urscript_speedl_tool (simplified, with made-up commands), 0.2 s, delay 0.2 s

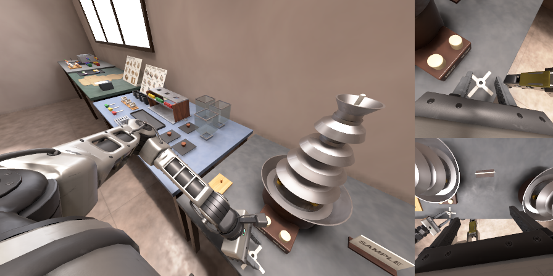R 445 212 48, 0 100 0, 85 0 -52, 110. L 141 511 114, 59 77 -26, -40 0 -92, 50. Base. Head 31 38. Camera 574, 0 61 79, 100 0 0

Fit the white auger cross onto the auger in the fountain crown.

right: speedl(in_tool([0.000, 0.000, 0.000, 0.00, 0.00, 0.00]), a=5)
right: rq_move(0)
left: speedl(in_tool([-0.045, -0.005, 0.055, 0.00, 0.00, 0.00]), a=5)
left: rq_move(139)
set_base([0.000, 0.000, 0.00])
set_head([0.00, 0.00])
